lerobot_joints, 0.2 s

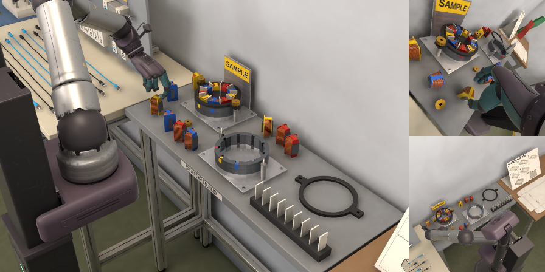R joints -74 52 -33 81 -7 71 120, 438 325 938, 0 0 -100, 36 -93 0, 49, tips 15 15 124, 24 79 125, 6 79 125, -10 40 66, -22 39 60. Torso joints 706. Base. Camera -268 -969 1806, 46 67 -58, 81 -58 -2
{"j1.pos": -73.7, "j2.pos": 51.8, "j3.pos": -33.5, "j4.pos": 80.9, "j5.pos": -7.2, "j6.pos": 70.6, "j7.pos": 119.9, "grip.pos": 51, "thumb_x.pos": 15.1, "thumb_y.pos": 15.1, "thumb_z.pos": 124.0, "index_x.pos": 23.7, "index_y.pos": 78.6, "index_z.pos": 125.3, "middle_x.pos": 6.0, "middle_y.pos": 78.7, "middle_z.pos": 125.0, "ring_x.pos": -10.2, "ring_y.pos": 40.3, "ring_z.pos": 66.3, "little_x.pos": -21.7, "little_y.pos": 39.3, "little_z.pos": 59.6, "t1.pos": 706.4, "forward.pos": 0.0, "left.pos": 0.0, "turn_left.pos": 0.0}

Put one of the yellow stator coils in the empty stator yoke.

{"j1.pos": -73.6, "j2.pos": 52.8, "j3.pos": -33.2, "j4.pos": 81.2, "j5.pos": -6.9, "j6.pos": 69.5, "j7.pos": 120.4, "grip.pos": 51, "thumb_x.pos": 15.1, "thumb_y.pos": 15.2, "thumb_z.pos": 124.4, "index_x.pos": 23.7, "index_y.pos": 78.0, "index_z.pos": 125.4, "middle_x.pos": 6.5, "middle_y.pos": 78.2, "middle_z.pos": 125.3, "ring_x.pos": -10.3, "ring_y.pos": 40.7, "ring_z.pos": 66.4, "little_x.pos": -21.0, "little_y.pos": 39.3, "little_z.pos": 58.9, "t1.pos": 706.3, "forward.pos": 0.1, "left.pos": 0.2, "turn_left.pos": 0.0}
